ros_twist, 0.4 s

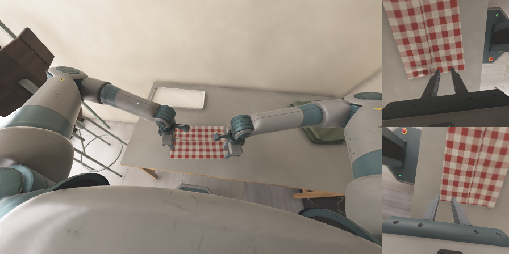R 390 -141 50, 0 -1 -100, 99 12 0, 38. L 400 151 43, 0 0 -100, -99 -12 0, 35. Base. Head 8 58. Camera 124 10 697, 52 7 -85, 14 -99 0

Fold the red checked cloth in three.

right_twist: {linear: {x: 0.000, y: 0.000, z: 0.000}, angular: {x: 0.00, y: 0.00, z: 0.00}}
right_gripper: {position: 0.038}
left_twist: {linear: {x: -0.070, y: -0.011, z: -0.012}, angular: {x: 0.00, y: 0.00, z: 0.00}}
left_gripper: {position: 0.039}
cmd_vel: {linear: {x: 0.000, y: 0.000}, angular: {z: 0.000}}
head: {pan: 0.00, tilt: 0.00}
